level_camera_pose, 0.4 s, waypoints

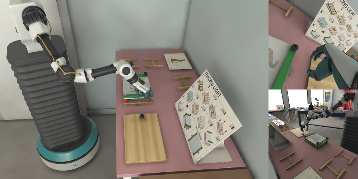R 58 802 935, 0 100 0, 99 0 -14, 36, tips 15 22 124, 23 72 125, 6 73 125, -10 41 66, -22 39 60. Base. Camera 906, 0 62 78, 100 -1 0
R515700484500600500599500486036t500500500i500500500m500500500r500500500l500500500 B500500500

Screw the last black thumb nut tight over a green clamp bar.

R513707465500600500600500506036t499499500
